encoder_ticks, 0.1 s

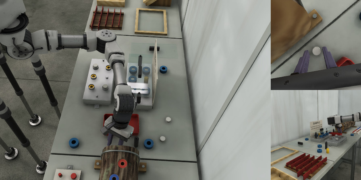R joints -40 82 90 100 84 76 41, 729 -175 33, -7 -35 -93, -98 18 1, 36. Torso joints 630. Base. Camera 926 -575 968, -18 60 -78, 94 33 4
1598,2979,3075,3187,3004,2907,2516,36,630,0,0,2048

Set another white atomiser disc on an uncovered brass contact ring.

1597,2970,3088,3188,3021,2894,2518,36,630,0,0,2048
